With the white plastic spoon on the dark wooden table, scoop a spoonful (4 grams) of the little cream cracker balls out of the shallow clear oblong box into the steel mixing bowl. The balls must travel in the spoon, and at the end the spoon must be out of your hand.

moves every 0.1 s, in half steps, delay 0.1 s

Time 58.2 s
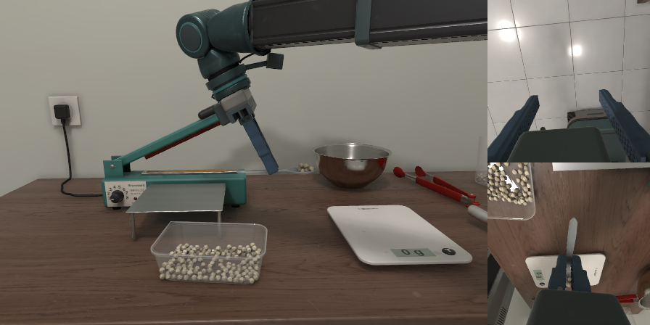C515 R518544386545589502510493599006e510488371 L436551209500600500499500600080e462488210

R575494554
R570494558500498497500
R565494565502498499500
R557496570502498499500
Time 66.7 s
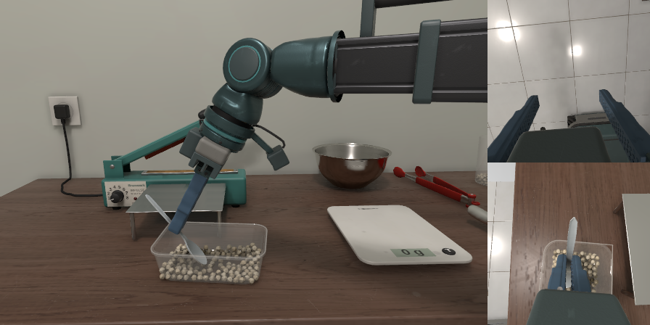C515 R478559359453588505510500599006e529503344 L436566209500600500499500600080e462503210

hold
hold
R502504499499500493500
R502510499499500487500
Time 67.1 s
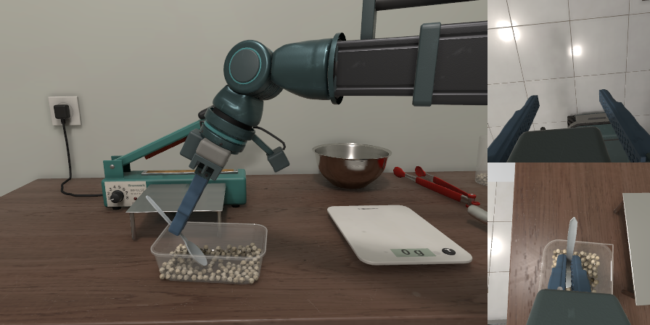C515 R478559359453588505510500599006e529503344 L436566209500600500499500600080e462503210

R507514499498502480500
R514518498497502476500
R521516497496500474500
R529512496497500476500
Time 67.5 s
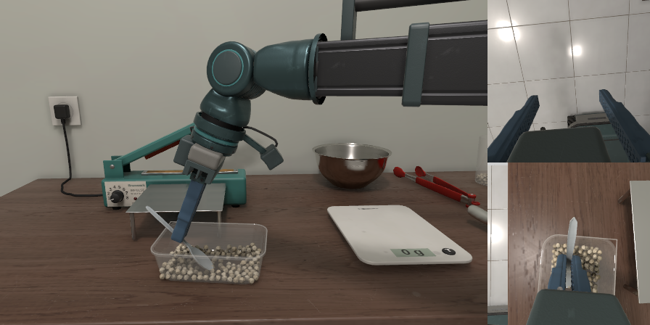C515 R479562359465594504511500599006e523503345 L436566209500600500499500600080e462503210

R533508495498500480500
R536506495498500483500
R534504496497500484500
R530504498498500483500
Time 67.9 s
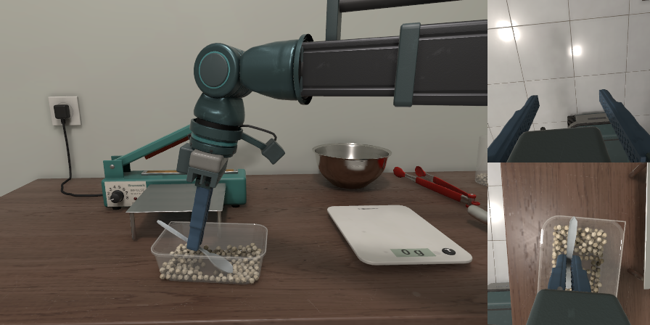C515 R485565358480598502511500599006e520503345 L436566209500600500499500600080e462503210

R519504497497500479500
R506502498496500474500
R497500500497500473500
R497496500497500473500
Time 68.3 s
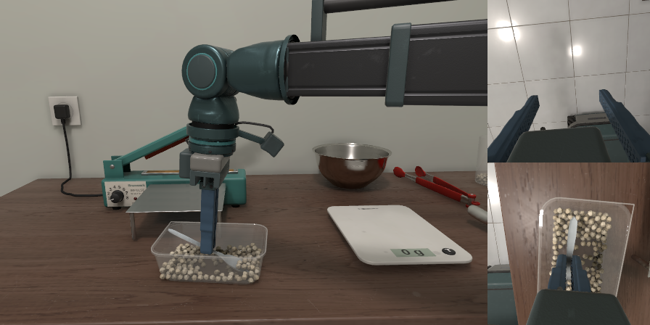C515 R489566357495600500511500599006e515503347 L436566209500600500499500600080e462503210

R499494498496500471500
R500490500496500471500
R502488499497500473500
R504484499496500474500
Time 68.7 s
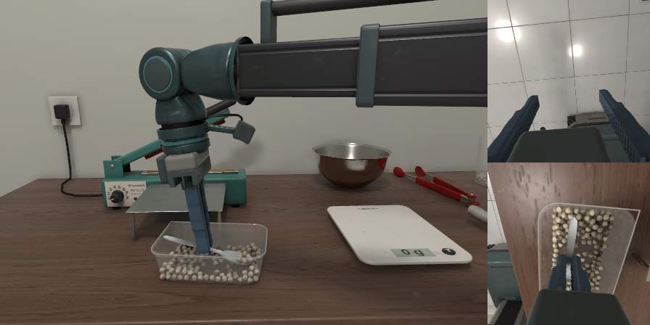C515 R489566358515599498511500599006e502503349 L436566209500600500499500600080e462503210

R504480499496500474500
R504478499496500474500
R504480499499500477500
R504482499498500483500
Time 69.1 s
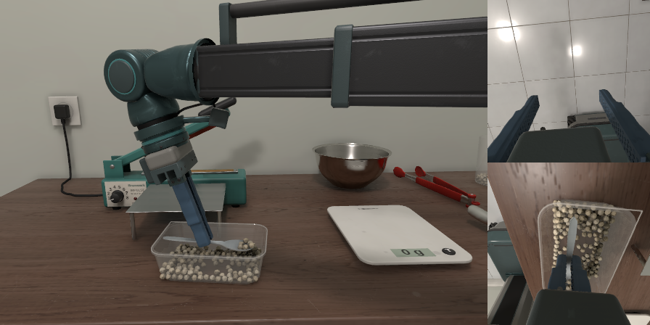C515 R489562357534594496511500599006e491503350 L436566209500600500499500600080e462503210

hold
hold
hold
hold
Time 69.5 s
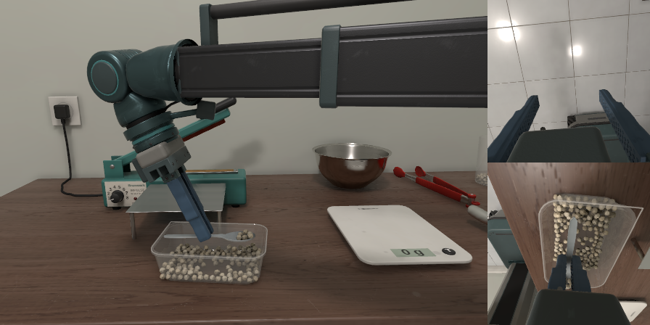C515 R489561357541591495511500599006e486503351 L436566209500600500499500600080e462503210

hold
hold
hold
R500488500e498492501 L502488499e499492498
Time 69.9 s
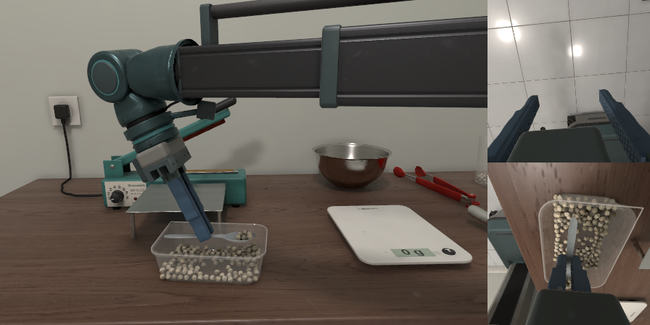C515 R489561357541591495511500599006e487503351 L436566209500600500499500600080e462503210

R500472500e498476501 L502472499e499476498
R503454500e496462501 L502454499e500462500
R503444500e496454501 L502444499e498454501
R502440499e493454501 L500440500e498454501
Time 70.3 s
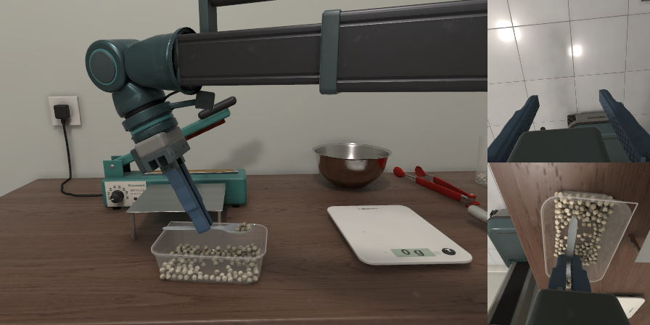C515 R489556357541591495511500599006e486499351 L436562209500600500499500600080e462499210

R502444499e494456500 L501442502e498456501
R502452499e503456500 L503450500e500456500
R503470500e503470500 L502466499e500470500
L502486499
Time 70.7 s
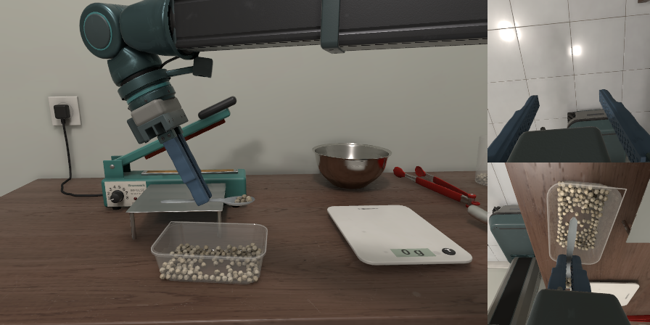C515 R489546357542591495511500599006e486489351 L436552209500600500499500600080e462489210

hold
R502498499
R502496499
hold
R498498501500500503500
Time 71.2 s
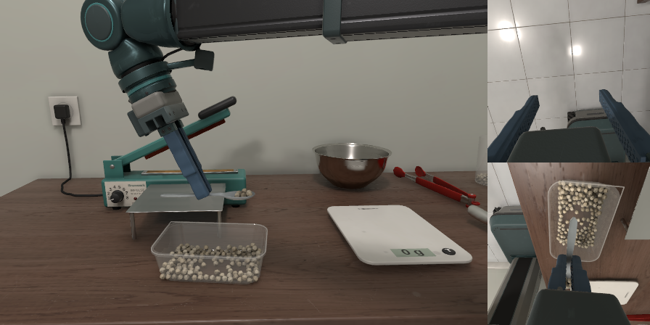C515 R489545357541591495511500599006e487487351 L436550209500600500499500600080e462487210

R494502502501500507500
R487508503502500514500
R481512506503500521500
R478512509503500524500
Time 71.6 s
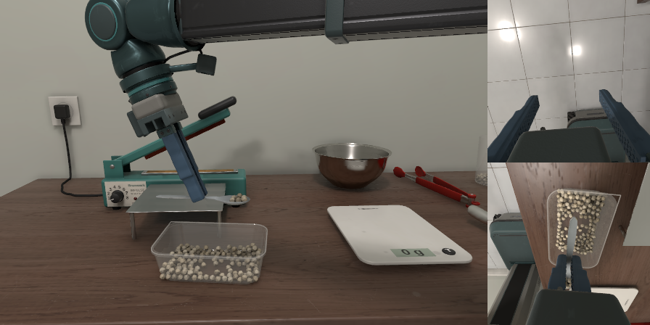C515 R487547358535594496511500599006e488487351 L436550209500600500499500600080e462487210

R478510509503500524500
R480508507503500524500
R480506507504500526500
R481504509504500526500
